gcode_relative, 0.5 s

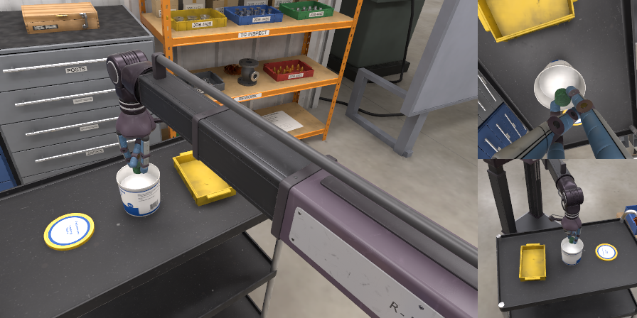R 711 -415 1002, 0 -1 -100, 0 100 -1, 36, tips 0 34 130, 16 16 156, -21 7 156. Camera 302 198 1561, 19 -77 -61, -95 -29 7

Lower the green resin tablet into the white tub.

G91 G1 X1.3 Y1.5 Z0.0 A0.0 B0.0 C0.0 S20.9
M100 (index) -3.3 -4.2 -2.1
M100 (middle) 5.4 0.1 -1.7
